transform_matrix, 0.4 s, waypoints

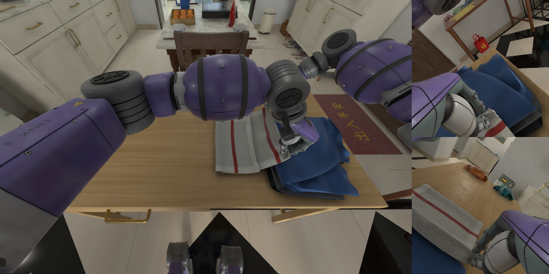R 586 -235 856, 0 10 -99, 3 99 10, 0, tips 18 42 123, 22 57 127, 3 52 124, -13 48 121. L 392 -229 855, 0 7 -100, 1 100 7, 0, tips 19 -43 122, 22 -59 126, 5 -56 126, -13 -50 122. Base. Head 0 54. Camera 182 0 1214, 58 0 -81, 0 -100 0
right matrix: -1.000 0.028 -0.002 0.586 0.028 0.994 0.105 -0.235 0.005 0.105 -0.994 0.856; gripper: 0.000; thumb: 0.018 0.042 0.123; index: 0.022 0.057 0.127; middle: 0.003 0.052 0.124; ring: -0.013 0.048 0.121
left matrix: -1.000 0.011 0.001 0.392 0.011 0.997 0.071 -0.229 -0.001 0.071 -0.997 0.855; gripper: 0.000; thumb: 0.019 -0.043 0.122; index: 0.022 -0.059 0.126; middle: 0.005 -0.056 0.126; ring: -0.013 -0.050 0.122
base: 0.000 0.000 0.000
head: 0.000 0.951

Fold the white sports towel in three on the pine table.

right matrix: -1.000 0.028 -0.002 0.586 0.028 0.994 0.104 -0.235 0.005 0.104 -0.995 0.855; thumb: 0.021 0.080 0.099; index: 0.019 0.029 0.112; middle: 0.005 0.041 0.119; ring: -0.013 0.048 0.122
left thumb: 0.021 -0.078 0.101; index: 0.019 -0.031 0.113; middle: 0.005 -0.042 0.119; ring: -0.013 -0.049 0.122
base: 0.001 -0.004 0.000
